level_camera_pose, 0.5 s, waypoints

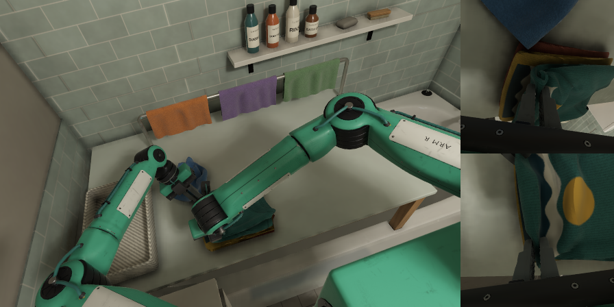R -153 732 356, -19 94 27, 93 8 36, 8. L -202 731 471, 50 86 -13, 81 -40 43, 7. Base. Camera 820, -10 74 67, 99 13 0
R462683339481594527593508536008 L449683368550586487581460543007 B500500500

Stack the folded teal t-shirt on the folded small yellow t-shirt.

R462683339481594527593508536024 L450682368550586487581460543004
